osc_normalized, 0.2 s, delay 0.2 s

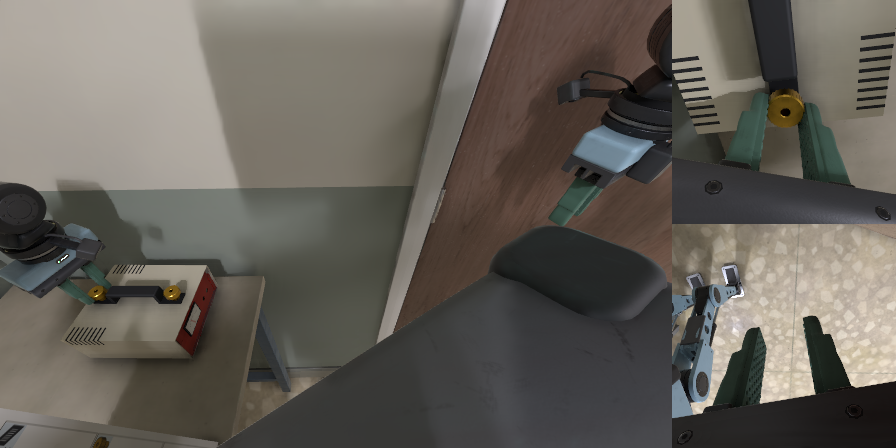R 198 -468 310, 0 0 -100, 0 -100 0, 30. L 589 208 118, 0 0 -100, -63 78 0, 25. Base. Camera 121 -42 565, 61 -36 -70, -51 -86 0

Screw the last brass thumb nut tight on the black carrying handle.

[0.000, 0.000, 0.000, 0.000, 0.000, 0.000, 0.45, -0.001, -0.006, 0.000, 0.000, 0.003, -0.269, 1.00, 0.000, 0.000, 0.000]
